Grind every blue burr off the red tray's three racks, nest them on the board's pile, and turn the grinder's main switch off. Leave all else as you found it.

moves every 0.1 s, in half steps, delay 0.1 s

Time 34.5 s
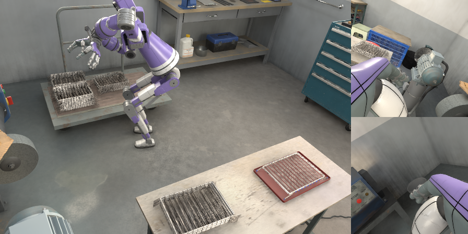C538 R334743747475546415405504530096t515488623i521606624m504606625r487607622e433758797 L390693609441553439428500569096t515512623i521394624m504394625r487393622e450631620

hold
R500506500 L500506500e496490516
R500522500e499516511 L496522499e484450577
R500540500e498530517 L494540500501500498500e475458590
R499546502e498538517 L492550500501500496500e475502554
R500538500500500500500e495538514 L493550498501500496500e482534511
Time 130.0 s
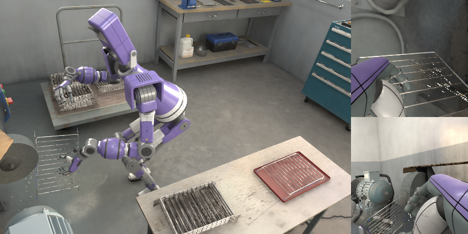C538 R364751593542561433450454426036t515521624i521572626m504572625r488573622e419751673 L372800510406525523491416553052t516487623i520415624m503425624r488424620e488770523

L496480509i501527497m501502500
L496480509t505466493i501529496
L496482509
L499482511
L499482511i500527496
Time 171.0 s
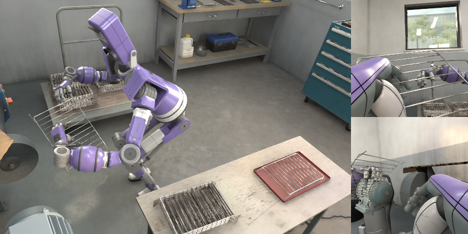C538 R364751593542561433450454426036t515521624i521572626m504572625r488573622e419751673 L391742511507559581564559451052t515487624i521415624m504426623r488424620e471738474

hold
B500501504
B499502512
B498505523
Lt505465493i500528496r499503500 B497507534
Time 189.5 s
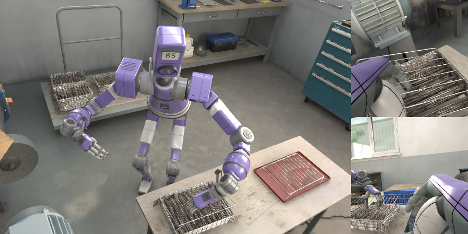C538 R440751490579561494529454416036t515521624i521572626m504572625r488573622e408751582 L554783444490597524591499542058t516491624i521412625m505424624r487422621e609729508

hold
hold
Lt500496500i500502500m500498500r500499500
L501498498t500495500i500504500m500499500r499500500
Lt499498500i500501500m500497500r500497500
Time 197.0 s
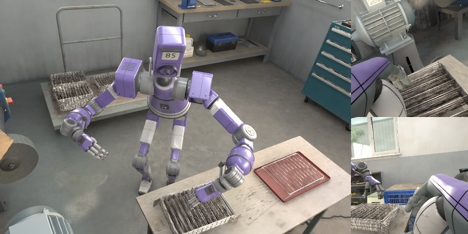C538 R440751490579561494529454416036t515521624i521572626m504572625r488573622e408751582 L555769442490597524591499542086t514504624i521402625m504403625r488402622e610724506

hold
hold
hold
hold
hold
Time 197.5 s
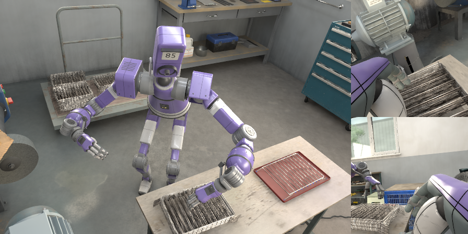C538 R440751490579561494529454416036t515521624i521572626m504572625r488573622e408751582 L555769442490597524591499542086t514504624i521402625m504403625r488402622e610724506

hold
hold
hold
hold
hold
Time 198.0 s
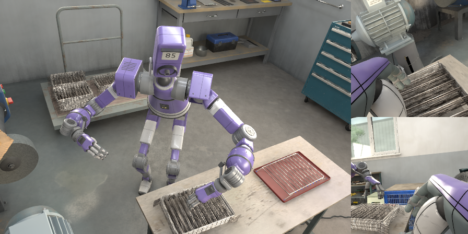C538 R440751490579561494529454416036t515521624i521572626m504572625r488573622e408751582 L555769442490597524591499542086t514504624i521402625m504403625r488402622e610724506

hold
hold
hold
hold
hold
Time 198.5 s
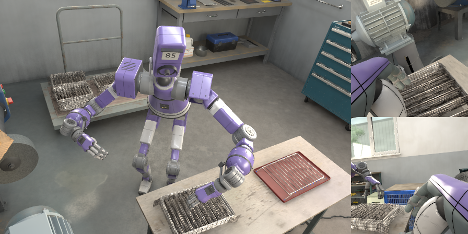C538 R440751490579561494529454416036t515521624i521572626m504572625r488573622e408751582 L555769442490597524591499542086t514504624i521402625m504403625r488402622e610724506

hold
hold
hold
hold
hold
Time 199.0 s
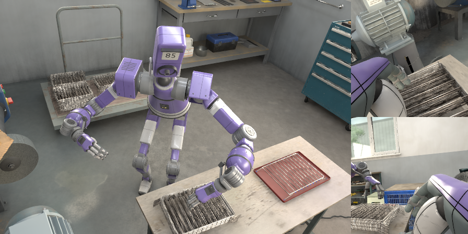C538 R440751490579561494529454416036t515521624i521572626m504572625r488573622e408751582 L555769442490597524591499542086t514504624i521402625m504403625r488402622e610724506

hold
hold
hold
hold
hold
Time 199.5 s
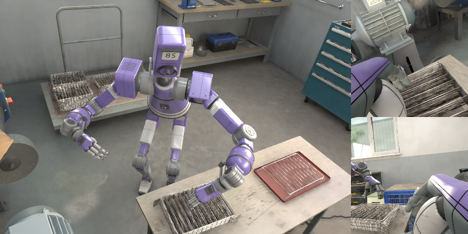C538 R440751490579561494529454416036t515521624i521572626m504572625r488573622e408751582 L555769442490597524591499542086t514504624i521402625m504403625r488402622e610724506

hold
hold
hold
hold
hold
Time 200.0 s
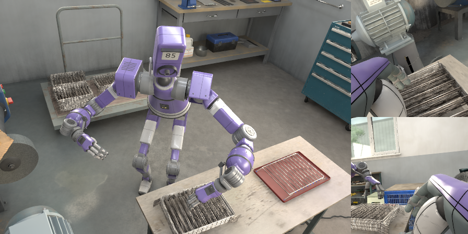C538 R440751490579561494529454416036t515521624i521572626m504572625r488573622e408751582 L555769442490597524591499542086t514504624i521402625m504403625r488402622e610724506

hold
hold
hold
hold
hold
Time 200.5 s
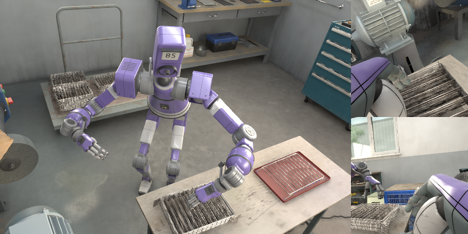C538 R440751490579561494529454416036t515521624i521572626m504572625r488573622e408751582 L555769442490597524591499542086t514504624i521402625m504403625r488402622e610724506

hold
hold
hold
hold
hold
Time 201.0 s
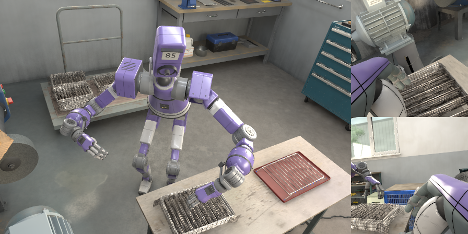C538 R440751490579561494529454416036t515521624i521572626m504572625r488573622e408751582 L555769442490597524591499542086t514504624i521402625m504403625r488402622e610724506

hold
hold
hold
hold
hold
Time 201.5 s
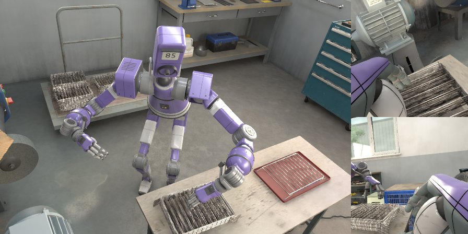C538 R440751490579561494529454416036t515521624i521572626m504572625r488573622e408751582 L555769442490597524591499542086t514504624i521402625m504403625r488402622e610724506

hold
hold
hold
hold
hold
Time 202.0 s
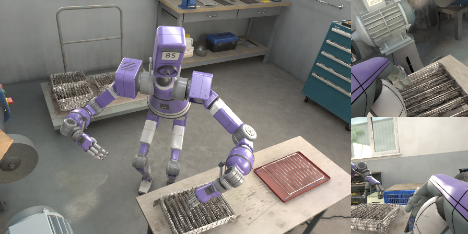C538 R440751490579561494529454416036t515521624i521572626m504572625r488573622e408751582 L555769442490597524591499542086t514504624i521402625m504403625r488402622e610724506

hold
L499500498
L495500497497500503500
L488500495493500506500
L479498491489498511500
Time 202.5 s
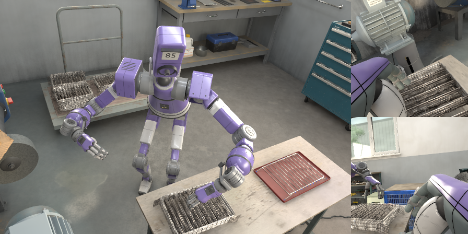C538 R440751490579561494529454416036t515521624i521572626m504572625r488573622e408751582 L555769442489597523591500542086t514504624i521402625m504403625r488402622e610724506

L469494486483498515500
L462492483480496518500
L457488481477494521500e505508511
L454484477472492526500e509506516
L454478475469488529500e507510517
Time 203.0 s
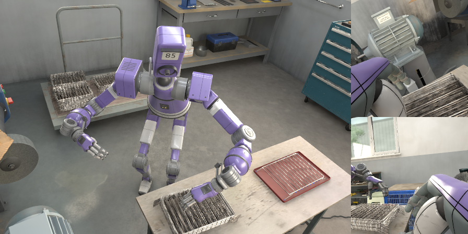C538 R440751490579561494529454416036t515521624i521572626m504572625r488573622e408751582 L547767438477597510589516543086t514504624i521402625m504403625r488402622e610727508

L453472473467486530500e505514519
L457466472467482532500e506516521
L463460473465476532500e506516523
L474456472465470532500e507516527
L486454473467466532500e505516528
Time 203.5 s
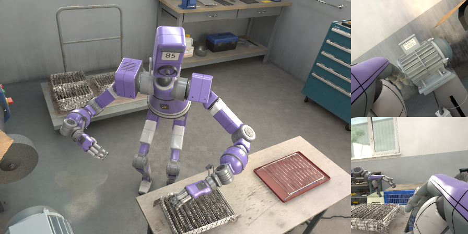C538 R440751490579561494529454416036t515521624i521572626m504572625r488573622e408751582 L533759429452584475572554544086t514504624i521402625m504403625r488402622e612730513

L499454473469460529500e505518528
L514454475472456528500e506518529
L530460479476452525500e506516529
L546468485479448522500e507514531
L556478491486446518500e507514531
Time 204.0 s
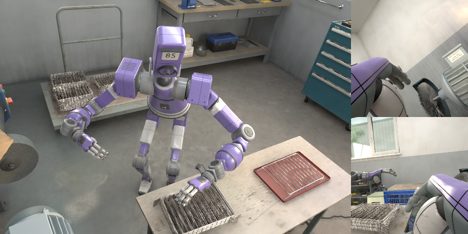C538 R440751490579561494529454416036t515521624i521572626m504572625r488573622e408751582 L533747422448562441542578546086t514504624i521402625m504403625r488402622e614733520

L564488499492444515500
L572498507497444511500
L579508516501442510500
L579516522506446507500
L577524531511448503500
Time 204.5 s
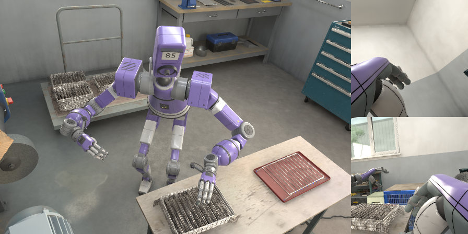C538 R440751490579561494529454416036t515521624i521572626m504572625r488573622e408751582 L551743421476551417506586551086t514504624i521402625m504403625r488402622e616736528

L575526538513450501500
L569530541514454498500
L562530543516460498500e505500517
L551526542515466496500e506498513
L544524540515470496500e503500512
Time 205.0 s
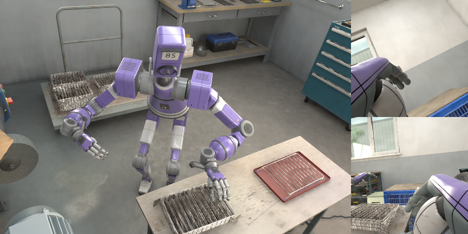C538 R440751490579561494529454416036t515521624i521572626m504572625r488573622e408751582 L573751431514560421479579557086t514504624i521402625m504403625r488402622e617737534

L537520536514476496500e501502510
L527516530510482497500e503500510
L518512522508486498500
L511506511
L503502503
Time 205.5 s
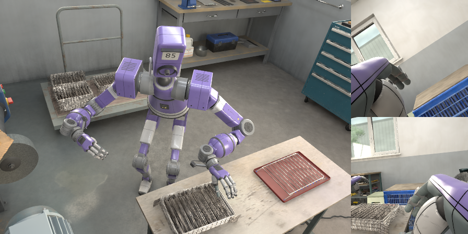C538 R440751490579561494529454416036t515521624i521572626m504572625r488573622e408751582 L581756440529567432471574560086t514504624i521402625m504403625r488402622e618737537

hold
hold
hold
hold
hold
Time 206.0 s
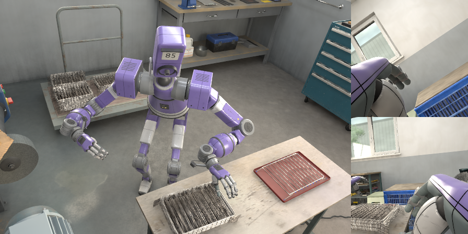C538 R440751490579561494529454416036t515521624i521572626m504572625r488573622e408751582 L582756441531568433469573561086t515504624i521402625m504403625r488402622e618737537

hold
B500502505
B499507513
B498512523
B496517533
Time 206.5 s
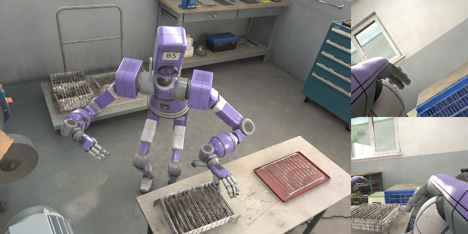C538 R442751489579561495530454416036t515521624i521572626m504572625r488573622e409751580 L585756442532568434469574560086t515504624i521402625m504403625r488402622e620737539

B495522542
B494526549
B494529557
B493531562
B492535569
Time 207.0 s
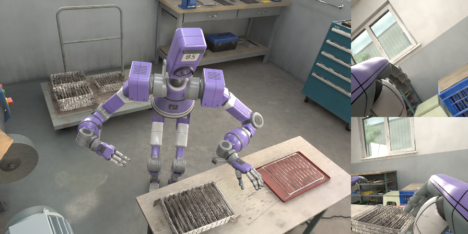C538 R466751481579561505541454421036t515521624i521572626m504572625r488573622e423751565 L614756454540568438461573555086t515504624i521402625m504403625r488402622e637737557

B491537572
B491538574
B491539577
B491538576
B490538576
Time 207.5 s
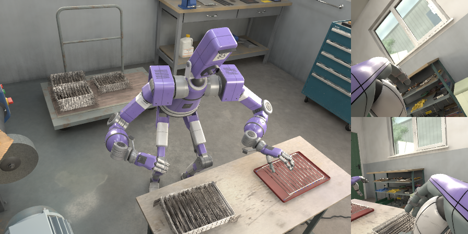C538 R517751475574561527561454435036t515521624i521572626m504572625r488573622e450751545 L667756490555568452447573542086t515504624i521402625m504403625r488402622e660737592

B491537572
B492534567
B493532564
B494529556
B495525548
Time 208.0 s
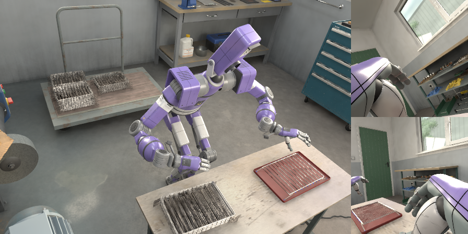C538 R560751481566561544575455451036t515521624i521572626m504572625r488573622e481751533 L703756531565568466439573529086t514504624i521402625m504403625r488402622e672737632

B495521541
B496516532
B498511522
B499507513
hold
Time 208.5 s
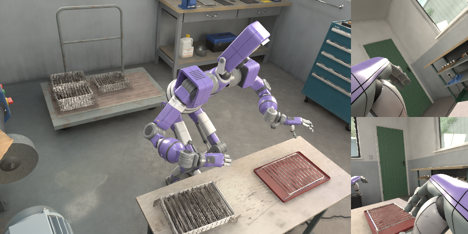C538 R587751491558561553581454463036t515521624i521572626m504572625r488573622e499751531 L720756561570568476435573519086t514504624i521402625m504403625r488402622e675737654

hold
hold
L500500500
hold
hold
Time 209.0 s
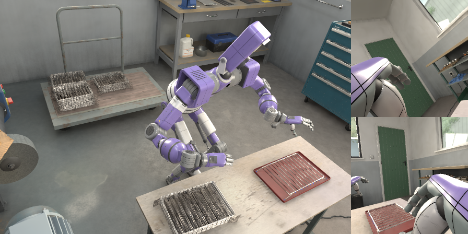C538 R589751492558561554582454464036t515521624i521572626m504572625r488573622e500751531 L722756564570568477435573518086t515504624i521402625m504403625r488402622e675737655

hold
hold
hold
hold
hold
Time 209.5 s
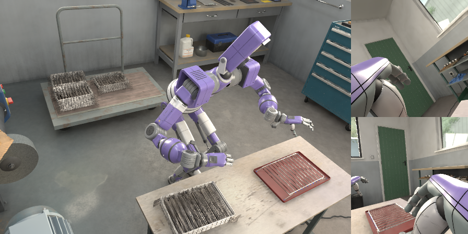C538 R589751492558561554582454464036t515521624i521572626m504572625r488573622e500751531 L722756564570568477435573518086t515504624i521402625m504403625r488402622e675737656

hold
hold
hold
hold
hold
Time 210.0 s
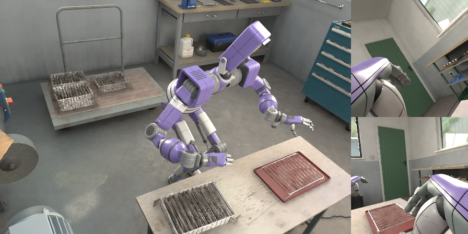C538 R589751492558561554582454464036t515521624i521572626m504572625r488573622e500751531 L722756564570568477435574518086t515504624i521402625m504403625r488402622e675737656

hold
hold
hold
hold
hold
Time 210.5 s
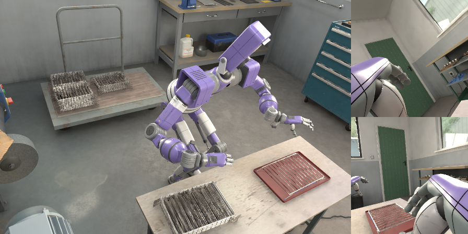C538 R589751492558561554582454464036t515521624i521572626m504572625r488573622e500751531 L722756564570568477435574518086t515504624i521402625m504403625r488402622e675737656

hold
hold
hold
hold
hold
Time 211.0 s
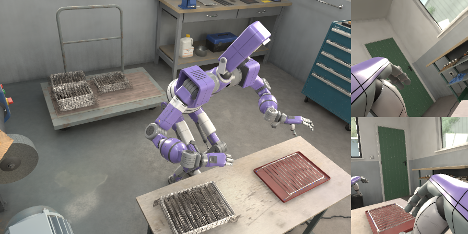C538 R589751492558561554582454464036t515521624i521572626m504572625r488573622e500751531 L722756564570568477435574518086t515504624i521402625m504403625r488402622e675737656

hold
hold
hold
hold
hold
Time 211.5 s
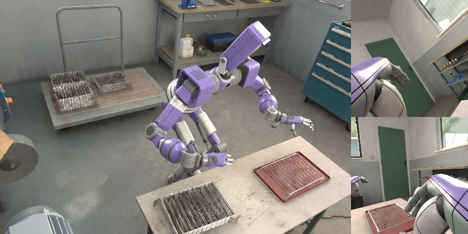C538 R589751492558561554582454464036t515521624i521572626m504572625r488573622e500751531 L722756564570568477435574518086t515504624i521402625m504403625r488402622e675737656

hold
hold
hold
hold
hold
